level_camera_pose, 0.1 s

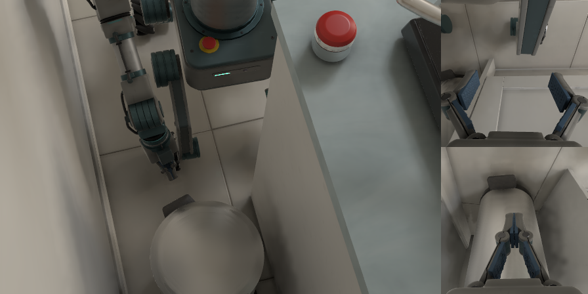R -100 1644 578, 21 93 -30, 87 -4 49, 0. L 193 1588 752, 0 100 0, 98 0 19, 96. Base. Camera 1910, 1 93 37, 100 -1 0
R475911395521593470587496549000 L548897438500600500598500519096 B500500500

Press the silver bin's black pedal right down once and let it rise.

R468912396519593467587500550000
